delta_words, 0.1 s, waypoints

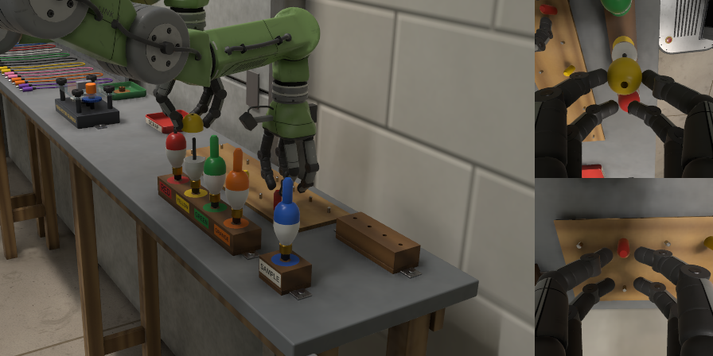R 43 455 1149, 0 100 0, -53 0 85, 21, tips 18 -18 147, 18 19 147, -18 18 147, -18 -18 147. L -124 345 1160, 0 100 0, -91 0 -41, 32, tips 19 24 146, 18 -24 146, -18 -13 145, -18 13 145. Base. Camera 500, 1 36 93, 100 -2 0

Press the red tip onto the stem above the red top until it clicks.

R down 17 near 1 tipaway 0 close 11t500506500i500495500m500495500r500505500 L right 2 down 9 near 7 cw 1 close 15t500496499i500505499m500499500r500500500 B500500500
